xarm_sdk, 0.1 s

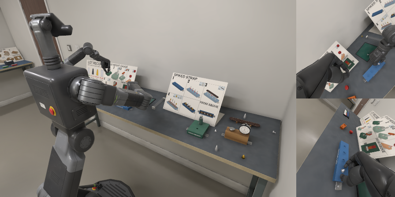R 500 97 35, 0 0 -100, 30 95 0, 11, tips 15 29 124, 15 67 125, 6 44 72, -10 41 65, -22 40 59. L 481 249 306, 0 0 -100, -97 25 0, 0, tips 15 -42 124, 17 -53 126, 6 -44 69, -10 -40 61, -22 -40 56. Base. Camera -350 -795 699, 70 55 -45, 59 -81 -7
right.set_servo_cartesian([500.0, 96.7, 35.2, 179.9, 0.1, 162.5])
right.set_gripper_position(101)
right.move_thumb(15.3, 28.7, 124.1)
right.move_index(15.4, 66.6, 124.9)
right.move_middle(6.5, 43.7, 71.8)
right.move_ring(-10.1, 40.6, 64.8)
right.move_little(-21.7, 39.5, 58.6)
left.set_servo_cartesian([480.9, 248.9, 306.5, 180.0, -0.2, -104.6])
left.set_gripper_position(0)
left.move_thumb(14.7, -41.8, 123.9)
left.move_index(16.9, -53.5, 125.7)
left.move_middle(6.4, -44.0, 69.0)
left.move_ring(-9.7, -40.5, 61.4)
left.move_little(-21.7, -39.5, 55.6)
base.move(0.0, 0.0, 0.0)

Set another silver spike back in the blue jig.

right.set_servo_cartesian([499.9, 97.0, 35.3, 179.9, 0.1, 162.5])
right.set_gripper_position(75)
right.move_thumb(15.5, 30.3, 124.1)
right.move_index(15.3, 63.5, 125.1)
right.move_middle(6.5, 43.8, 73.2)
right.move_ring(-10.1, 40.6, 65.6)
right.move_little(-20.6, 39.5, 59.6)
left.set_servo_cartesian([480.9, 248.9, 306.5, 180.0, -0.1, -104.6])
left.move_thumb(14.9, -45.4, 122.7)
left.move_index(17.2, -50.8, 124.9)
left.move_middle(6.4, -44.0, 69.3)
left.move_ring(-9.8, -40.6, 61.3)
left.move_little(-21.4, -39.5, 55.5)
base.move(0.0, -0.1, 0.0)
